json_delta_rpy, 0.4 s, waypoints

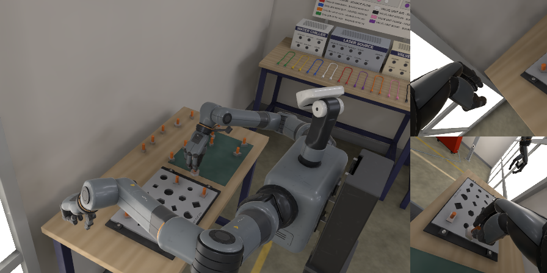R 467 -50 107, -1 -1 -100, -2 100 -1, 4, tips 17 35 123, 24 57 124, 6 55 124, -13 41 58. L 523 456 187, 0 1 -100, -100 0 0, 23, tips 17 -27 124, 25 -66 125, 6 -66 124, -13 -40 66. Base. Camera -109 901 1043, 41 -71 -58, -82 -56 10

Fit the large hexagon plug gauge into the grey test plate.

{"right": {"position": {"x": 26.7, "y": 102.9, "z": 0.0}, "rotation": {"roll": 0.5, "pitch": -0.4, "yaw": 0.3}, "grip": 0.00, "thumb": {"thumb_x": 0.8, "thumb_y": 7.6, "thumb_z": -2.5}, "index": {"index_x": 0.0, "index_y": -4.7, "index_z": -1.7}, "middle": {"middle_x": 0.0, "middle_y": -3.4, "middle_z": -1.5}, "ring": {"ring_x": 0.1, "ring_y": 0.8, "ring_z": -0.8}}, "left": {"position": {"x": -0.2, "y": 0.1, "z": 0.9}, "rotation": {"roll": -0.1, "pitch": 0.0, "yaw": 0.0}, "thumb": {"thumb_x": 0.1, "thumb_y": 0.0, "thumb_z": 0.0}, "index": {"index_x": -0.4, "index_y": -0.4, "index_z": 0.7}, "middle": {"middle_x": 0.0, "middle_y": -0.5, "middle_z": 1.0}, "ring": {"ring_x": -0.2, "ring_y": -0.4, "ring_z": -0.5}}, "base": {"forward": 0.1, "left": 0.0, "turn_left": 0.0}}
